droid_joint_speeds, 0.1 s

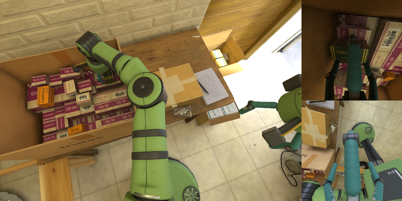R joints 119 4 -85 79 -62 101 -101, 409 56 422, 0 0 -100, 0 -100 0, 102. L joints 92 21 105 58 83 73 86, 449 622 156, 7 7 -99, -27 -96 -9, 77. Torso joints 754. Camera 212 285 785, 32 13 -94, 44 -90 3

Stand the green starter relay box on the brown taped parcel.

[0.00, -0.02, 0.00, -0.02, 0.00, 0.00, 0.00, 0.00, -0.03, 0.02, 0.02, -0.01, 0.02, -0.02, -0.01, 0.25, 0.000]
